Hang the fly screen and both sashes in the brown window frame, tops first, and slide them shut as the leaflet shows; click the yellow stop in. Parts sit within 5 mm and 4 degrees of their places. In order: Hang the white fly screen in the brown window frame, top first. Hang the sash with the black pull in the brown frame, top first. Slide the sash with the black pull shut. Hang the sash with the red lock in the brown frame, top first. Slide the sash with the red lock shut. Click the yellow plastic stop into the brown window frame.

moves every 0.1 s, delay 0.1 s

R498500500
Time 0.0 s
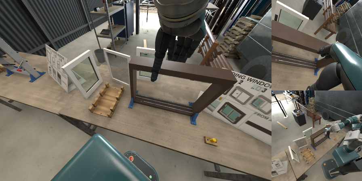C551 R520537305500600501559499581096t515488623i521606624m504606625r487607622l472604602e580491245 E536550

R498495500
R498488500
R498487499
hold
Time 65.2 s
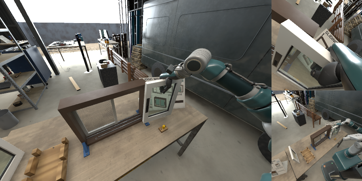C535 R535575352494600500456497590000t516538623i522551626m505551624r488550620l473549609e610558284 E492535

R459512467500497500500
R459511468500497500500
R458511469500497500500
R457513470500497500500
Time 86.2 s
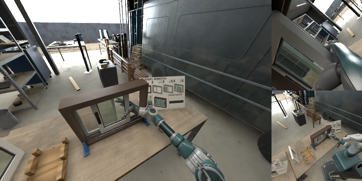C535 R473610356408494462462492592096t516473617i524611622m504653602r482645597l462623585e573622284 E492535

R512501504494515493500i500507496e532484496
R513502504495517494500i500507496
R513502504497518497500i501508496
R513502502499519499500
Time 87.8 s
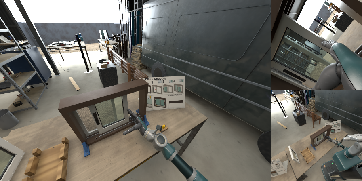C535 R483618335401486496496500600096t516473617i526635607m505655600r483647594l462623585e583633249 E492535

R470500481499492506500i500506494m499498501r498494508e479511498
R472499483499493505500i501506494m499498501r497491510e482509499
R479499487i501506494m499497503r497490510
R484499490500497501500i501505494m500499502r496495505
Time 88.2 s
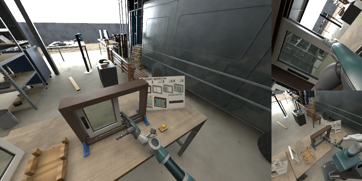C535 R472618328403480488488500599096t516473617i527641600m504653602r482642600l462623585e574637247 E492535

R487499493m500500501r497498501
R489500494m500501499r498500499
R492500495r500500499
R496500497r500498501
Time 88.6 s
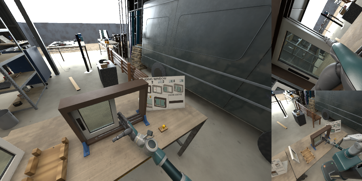C535 R469618326403480488488499599096t516473617i527645596m504653601r482646595l462623585e572638247 E492535

R502500501m500500501r501496505
R507499504m500497504r500494508
Rm500497504r500495507
R502499501m500499501r500495507
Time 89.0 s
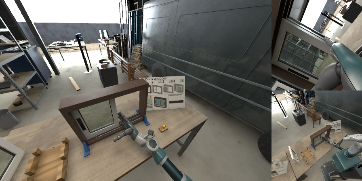C535 R471618327403479487487500599096t516473617i527645596m504652604r482643600l462623585e573638247 E492535

Rm500501499r500497503
Rr500499501
Rt499509504i499496504m500493506r501493507l502497504
R502499494t499521508i495464527m500447523r505458521l510479519
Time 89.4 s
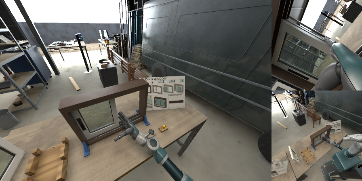C535 R471618327403479487486500599096t516473617i527645596m504653603r482642600l462623585e573638247 E492535

R507499487t499525507i494450528m500443521r505453521l510473521
R510499476i496459519
R512499472t500513501r501484502
R515500476i500490500m500491500r500490500l501496502
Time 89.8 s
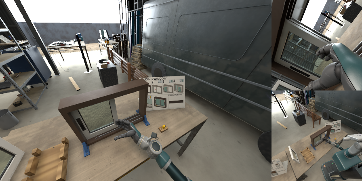C535 R475617322403479487487500599084t515497624i521596625m504597625r487597622l472597606e576637242 E492535

R514500480t500504499i500488500m500489500r500488500l500494503
R509500487t500504498i500494500m500489500r500490500l500490503
R504500493t500507499i500494500m500495500r500495500
R500500498t500503500m500497500r500498500
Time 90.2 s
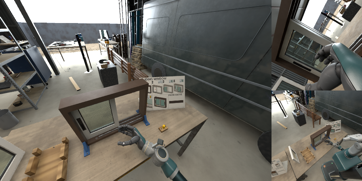C535 R480617315403479487486500599065t515505624i521586625m504585625r487585622l472588609e579635233 E492535

Ri500498500m499500500l500499500
Rt500508500i500495500m500496500
Rt500502500i500499500m499500500 B500501500
Rt500510500i500495500m500497500 B497504500
Rt500498500i500502500m500501500 B493511500
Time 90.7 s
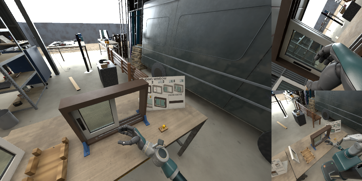C535 R480618315403479486486500599054t515512624i521581625m504582625r487584622l472586609e579636232 E492535

Rt500498500 B488519500
Rt500496500m500501500 B484526500
B480533500
B477539500
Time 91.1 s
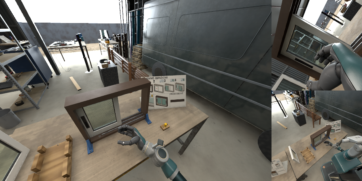C535 R480618315403479486486500599056t515511624i521583625m504583625r487584622l472586609e579635232 E492535

B473545500
B470550500
B466554500
B464558500
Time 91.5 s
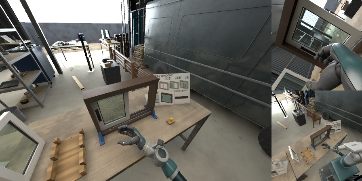C535 R480618315403479486486500599057t515511624i521583625m504583625r487584622l472586609e579635232 E492535

B462561500
B461564500
B460565500
B460566500
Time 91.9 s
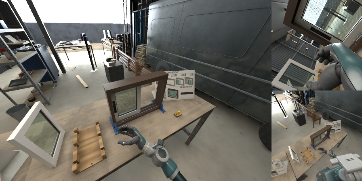C535 R480618315403479486486500599057t515511624i521583625m504583625r487584622l472586609e576636230 E492535

B460566500
B460566500
B461564500
B462561500
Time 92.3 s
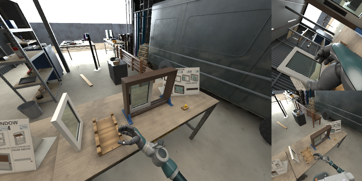C535 R480618315403479486486500599057t515511624i521583625m504583625r487584622l472586609e579636232 E492535

B465558500
B467554500
B470549500
B473543500
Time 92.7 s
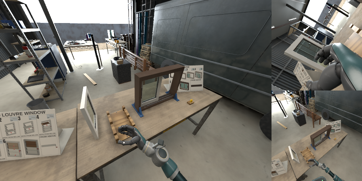C535 R480617315403479486486500599057t515511624i521583625m504583625r487584622l472586609e579636233 E492535

B477537500
B481531500
B485525500
B489518500
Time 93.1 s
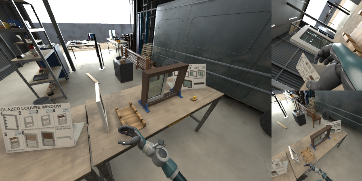C535 R480617315403479486486500599057t515511624i521583625m504583625r487584622l472586609e580636233 E492535

B494511500
hold
hold
hold
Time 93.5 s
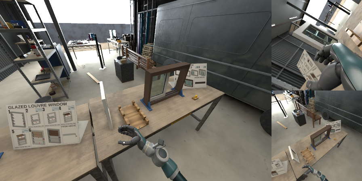C535 R480617315403479486486500599057t515511624i521583625m504583625r487584622l472586609e580636233 E492535

hold
hold
hold
hold
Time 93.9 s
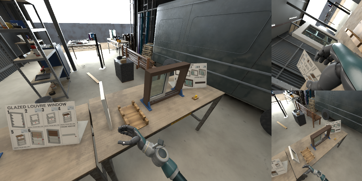C535 R480618315403479486486500599057t515511624i521583625m504583625r487584622l472586609e579636232 E492535

hold
R506497515499506499500t500499500
R512493530498512498500
R515489541497517496500
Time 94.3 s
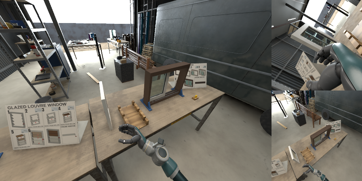C535 R483617321402480494494501600057t515510624i521583625m504583625r487584622l472586609e581635236 E492535

R513487541496518496500
R511484539496520496500e543459564
R508484534497520496500e528463559
R502484528497520495500
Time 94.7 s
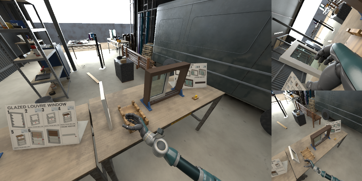C535 R487612336403485517516505599057t515510624i521583625m504583625r487584622l472586609e593625252 E492535

R498482523497520496500
R493481518497520496500
R489481514497520496500
R484481508498520495500
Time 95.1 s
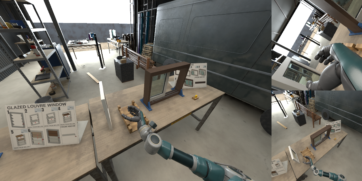C535 R486605346410491543543507590057t515510624i521583625m504583625r487584622l472586609e592619268 E492535

R481482503498520495500
R478483497499520496500
R475485492500520496500
R472489487500521496500
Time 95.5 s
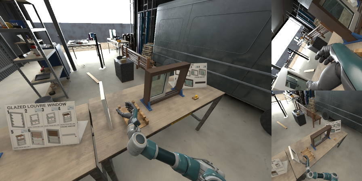C535 R478597348427498569568505573057t515510624i521583625m504583625r487584622l472586609e568629277 E492535

R470492482500521497500
R468498476500520497500
R467503472501520498500
R468509469501519498500e440506486
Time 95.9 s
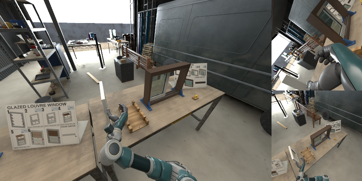C535 R467596340449501586586502551057t515510624i521583625m504583625r487584622l472586609e540636274 E492535

R472512470502517498500e453500491
R483509480501510499500e474497497
R493504492501504500500
R500500499
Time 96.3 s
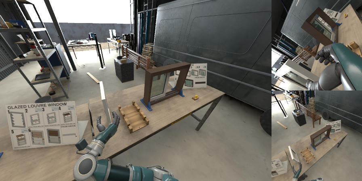C535 R460600332463500593593500537057t515510624i521583625m504583625r487584622l472586609e528636272 E492535

hold
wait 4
R500500499
hold
R500500499
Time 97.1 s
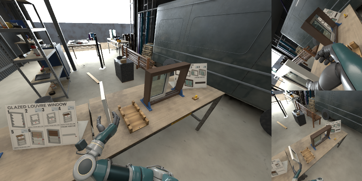C535 R461600332463500593593500537057t515510624i521583625m504583625r487584622l472586609e528636272 E492535

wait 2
R496499511t500505500i500494500m500495500r500495500l500496500e499494513
R492498522e497486526
R489498531t500505500m500495500r500495500l500496500e497479535
R488499531t500504500i500495500m500495500r500495500l500496500e496476536
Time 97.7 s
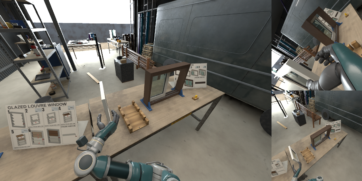C535 R459599336463500593593500537050t515513624i521579625m504580625r487580622l472582609e527633277 E492535

R487499531t500504500i500496500m500495500r500495500l500496500e496474536
R487499530t500504500i500496500m500495500r500495500l500496500e495473534
R488499531t500504500i500496500m500495500r500495500l500496500e495472531
R488499530t500504500i500496500m500495500r500495500l500496500e494472527
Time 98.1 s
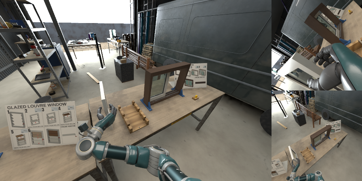C535 R454599349463499593593500537040t515518624i521574625m504574625r487574622l472578609e526623291 E492535

R489499526499500499500t500504500i500496500m500495500r500495500l500496500e494474522
R490499521t500504500i500496500m500495500r500495500l500496500e494478517
R493500516t500505500i500496500m500495500r500495500l500495500e495483513
R496500511t500505500i500496500m500495500r500495500l500495500e497488509
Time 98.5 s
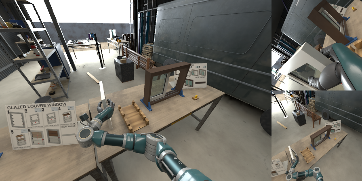C535 R450599360463500593593500537031t515522624i521569625m504568625r487568622l472573609e523613300 E492535

R498500505t500505500i500496500m500495500r500495500l500495500
Rt500505500i500496500m500495500r500495500l501494500
Rt500505500i500496500m500495500r500495500l501494500
Rt500505500i500496500m500495500r500495500l500494500
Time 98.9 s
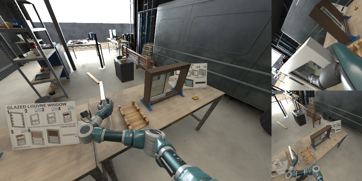C535 R449599363463500593593500537019t515528625i521564625m504562625r487562622l472567610e522610302 E492535

Rt500505500i500496500m500495500r500495500l500494500
Rt500505500i500496500m500495500r500495500l500494500
Rt499505500i500496500m500495500r500495500l500494500
Rt499505500i500496500m500495500r500495500l500494500
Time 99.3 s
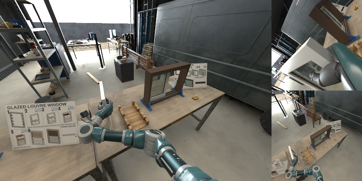C535 R449599363463500593593500537007t516535625i521559625m504555625r487555622l472558610e522610302 E492535

Rt500505500i500495500
Rt500501499i500495500m500500499r500499500
Ri500495500
Rt501512496i500497498m500496498r501497499l500497500
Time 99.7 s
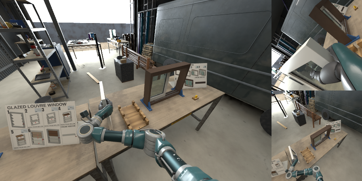C535 R449599363463500593593500537001t515537625i521554625m504553626r487553622l472553610e522610302 E492535

Rt503529489i499489495m501491497r501495498
Rt505542478i498482490m501487494r501494497
Rt506543475i498480489m501487493r501493497l502496498
Rm501486492
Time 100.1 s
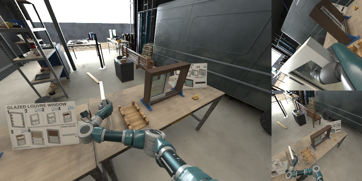C535 R449599363463500593593499537000t515539624i522552625m503552626r488552622l472552610e522610302 E492535

R500499499500500501500
Rl502497499
hold
hold
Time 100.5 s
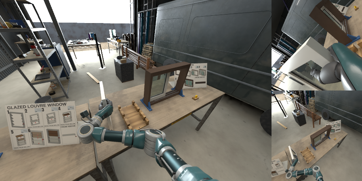C535 R449599363463500593593499537000t515539624i521552624m506552625r488552622l472551610e523610302 E492535

hold
R499498498
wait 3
R499494498
R499489499
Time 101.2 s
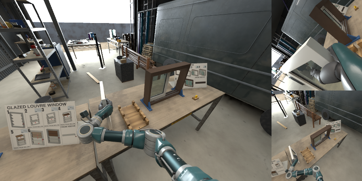C535 R449599363463500593593499537000t515539624i521552624m506552625r488552622l472551610e523610302 E492535

R499484499e499491506
R500483498e500487509
R500482498e500486510
R501484499e500488508
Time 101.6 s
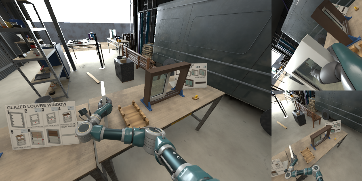C535 R449595363463501593593500537000t515540624i521553625m506551625r488549621l474548609e522607303 E492535

Re500493505
R500495499
R500498499501500501500
Rm499486492r500496498
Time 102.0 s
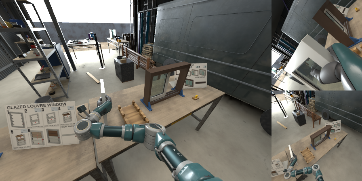C535 R449591363463501593593500537000t515540624i521553625m506551625r488549621l474548609e522604306 E492535

hold
R500492498
R500479498
R499465498e497484508
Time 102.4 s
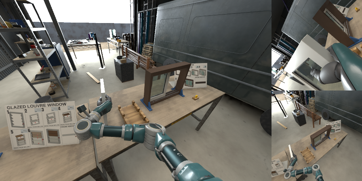C535 R449591363463501593593500537000t515540624i521553625m506551625r487549621l474548609e522604306 E492535

R500457499m499485491e496477512
R500456499e497469515
R500459499e498471513
R500469499m501486492e498478509
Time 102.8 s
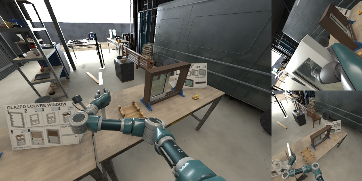C535 R449574363463501593593500537000t515540624i521553625m503551625r487549621l474548609e521592311 E492535

R500484499
hold
hold
hold
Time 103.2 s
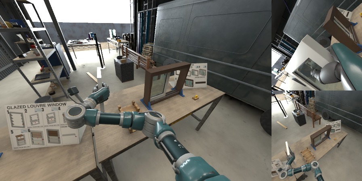C535 R449569363463501593593500537000t515540624i521553625m505551625r487549621l474548609e521590312 E492535

R500498498
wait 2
R501498498
Rm500485491r501497499l499500500
hold
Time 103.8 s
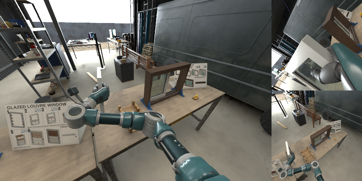C535 R449569363463501593593500537000t515540624i521553625m505551625r487549621l474548609e521590312 E492535

hold
hold
Rm502486492 B501496502
B502489504
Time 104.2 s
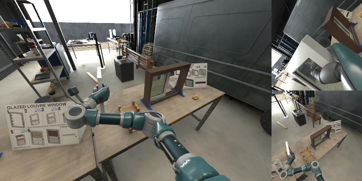C535 R449569363463501593593500537000t515540624i521553625m503551625r487550621l472548609e521590312 E492535

B503481508
Rt507541476m503487493 B504473511
B505465515
B506458518
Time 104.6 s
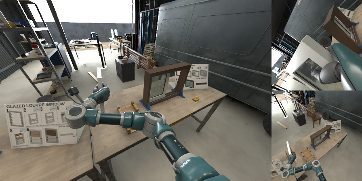C535 R449569363463500593593500537000t514540624i521553625m502551625r487550621l472548609e520590312 E492535

B507452521
B509447522
B510442524
B511439526
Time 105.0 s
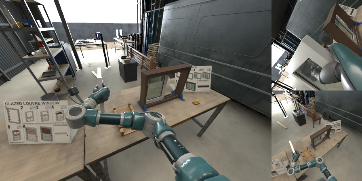C535 R449569363463500593593500537000t514540624i521553625m502551625r487550621l472548609e519590311 E492535

R501498499 B511436528
B511434529
B511433529
B511434528
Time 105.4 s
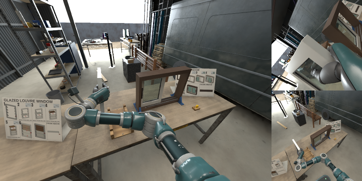C535 R449569363463500593593500537000t514540624i521553625m502551625r487550621l472548609e519590311 E492535

B511435527
Rm503486492 B511437527
B510440526
B509445524
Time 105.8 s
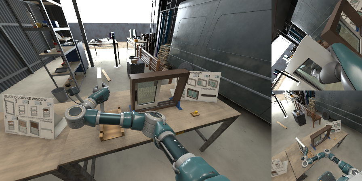C535 R449569363463500593593500537000t515540624i521553625m504551625r487550621l472548609e518590311 E492535

Rm500484490r501497499 B508450521
B507455519
B506461517
B505469514
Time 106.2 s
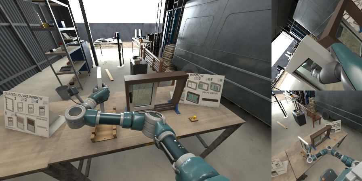C535 R449569363463501593593500537000t515540624i521553625m505551625r488550622l472548609e520590312 E492535

B504477510
B502485506
B501492503
hold
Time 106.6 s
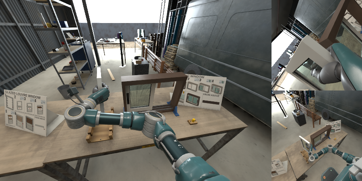C535 R448569363463501593593500537000t515540624i521553625m505551625r488550622l472548609e520590312 E492535

hold
hold
hold
hold
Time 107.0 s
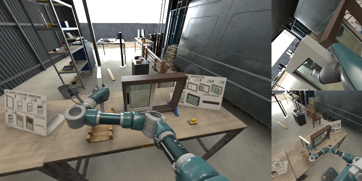C535 R449569363463500593593500537000t515540624i521553625m505551625r488550622l472548609e521590312 E492535

R509497492501494501500e517510500
R519495486502487502500e534521498
R528496482503483503500e548532493
R532496482504482503500e552534488
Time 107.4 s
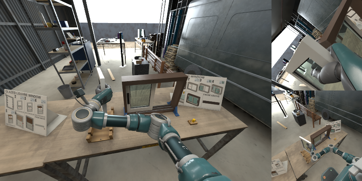C535 R453568359453499588588501547000t515540624i521553625m505551625r488550622l472548609e527594312 E492535

R533500484504481503500
R534502486504481502500
R535505489503481502500
R537507491503481502500
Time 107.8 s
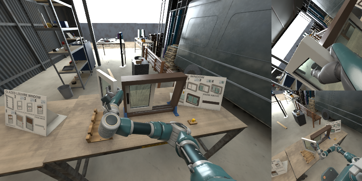C535 R465569353432495573573500568000t515540624i521553625m505551625r488550622l472548609e550604308 E492535

R539509493503481502500
R541511496503481502500e583483467
R544513499502481502500
R546513502502481502500
